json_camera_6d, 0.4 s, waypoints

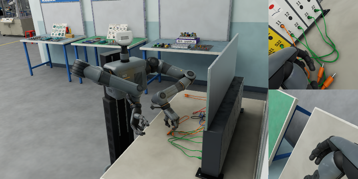R 55 213 1344, 63 47 -62, -49 86 14, 37, tips 17 20 124, 26 73 125, 6 74 125, -13 40 67. L 247 257 1628, 6 92 39, -70 -24 67, 12, tips 17 -27 107, 26 -66 109, 6 -44 75, -13 -40 66. Base. Camera 921, -6 -92 -39
{"right": {"position": [0.055, 0.213, 1.344], "rotation": [-0.595, -0.216, -0.774, -0.495, 0.857, 0.141], "gripper": 0.037, "thumb": [0.017, 0.020, 0.124], "index": [0.026, 0.073, 0.125], "middle": [0.006, 0.074, 0.125], "ring": [-0.013, 0.040, 0.067]}, "left": {"position": [0.247, 0.257, 1.628], "rotation": [-0.712, 0.315, -0.628, -0.700, -0.238, 0.673], "gripper": 0.012, "thumb": [0.017, -0.027, 0.107], "index": [0.026, -0.066, 0.109], "middle": [0.006, -0.044, 0.075], "ring": [-0.013, -0.040, 0.066]}, "base": [0.000, 0.000, 0.000]}

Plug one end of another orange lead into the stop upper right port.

{"right": {"position": [0.055, 0.213, 1.344], "rotation": [-0.595, -0.216, -0.774, -0.495, 0.857, 0.141], "gripper": 0.036, "thumb": [0.017, 0.020, 0.124], "index": [0.026, 0.073, 0.125], "middle": [0.006, 0.074, 0.125], "ring": [-0.013, 0.040, 0.068]}, "left": {"position": [0.241, 0.263, 1.630], "rotation": [-0.609, 0.353, -0.711, -0.790, -0.184, 0.585], "gripper": 0.012, "thumb": [0.017, -0.026, 0.107], "index": [0.026, -0.066, 0.109], "middle": [0.006, -0.044, 0.075], "ring": [-0.013, -0.041, 0.066]}, "base": [0.000, 0.000, 0.000]}
